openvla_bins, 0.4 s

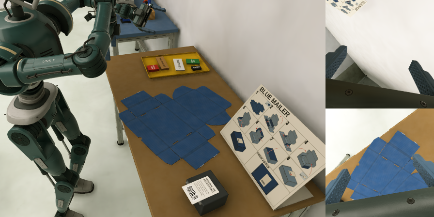R -222 -248 1115, -4 75 66, 6 -65 75, 110. L -23 -433 1288, 83 37 -41, 43 -90 5, 110. Base. Camera 1763, 4 -75 -66

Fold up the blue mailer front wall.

128 128 128 128 128 128 255 124 166 108 174 200 110 255 128 128 128
